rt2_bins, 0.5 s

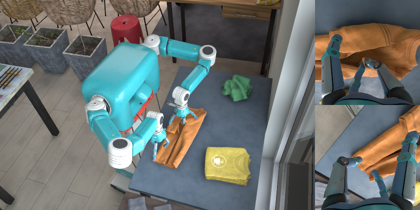R 301 -169 90, 1 0 -100, 98 22 1, 36, tips 0 -25 123, 94 0 110, 0 24 123, -97 0 108. L 329 45 58, -1 -1 -100, -67 75 0, 0, tips 0 1 124, 75 0 122, 0 -10 126, -78 0 121. Base. Camera 841 -870 1369, -40 54 -74, 87 48 -12

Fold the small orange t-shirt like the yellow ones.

0 128 128 128 128 128 128 182 128 128 128 128 128 128 128 128 128 128 128 128 149 125 129 128 127 141 255 128 128 128 128 128 128 128 128 128 128 128 128 128 128 128
